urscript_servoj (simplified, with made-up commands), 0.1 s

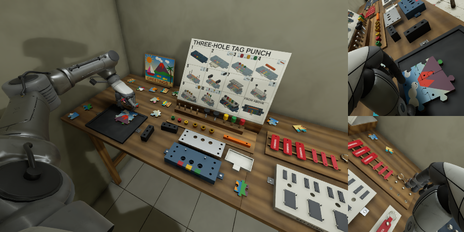R joints 49 116 -53 118 -79 42 -165, 479 -427 1049, 0 0 -100, 99 14 0, 104, tips 9 -10 133, 25 112 135, 7 113 135, -11 113 131. L joints 47 74 -45 65 123 -91 -86, 567 548 866, -11 -3 -99, -7 100 -2, 25, tips 15 -22 122, 17 -79 124, 7 -47 79, -11 -44 70. Torso joints 677. Base. Head 28 42. Camera 129 39 1383, 66 35 -67, 47 -88 0
right: servoj([0.8613, 2.0246, -0.9302, 2.0528, -1.3843, 0.7320, -2.8849])
right: rq_move(0)
right: set_thumb([0.009, -0.010, 0.133])
right: set_index([0.025, 0.112, 0.135])
right: set_middle([0.007, 0.113, 0.135])
right: set_ring([-0.011, 0.113, 0.131])
left: servoj([0.8188, 1.2876, -0.7854, 1.1290, 2.1399, -1.5830, -1.5050])
left: rq_move(193)
left: set_thumb([0.015, -0.022, 0.122])
left: set_index([0.017, -0.079, 0.124])
left: set_middle([0.007, -0.047, 0.079])
left: set_ring([-0.011, -0.044, 0.070])
set_torso([0.677])
set_base([0.000, 0.000, 0.0000])
set_head([0.4843, 0.7291])

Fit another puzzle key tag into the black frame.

left: servoj([0.8301, 1.3075, -0.7749, 1.1500, 2.1495, -1.5994, -1.4816])
left: rq_move(179)
left: set_thumb([0.014, -0.018, 0.122])
left: set_index([0.016, -0.083, 0.123])
left: set_middle([0.007, -0.047, 0.080])
left: set_ring([-0.011, -0.043, 0.071])
set_base([0.000, 0.000, -0.0001])
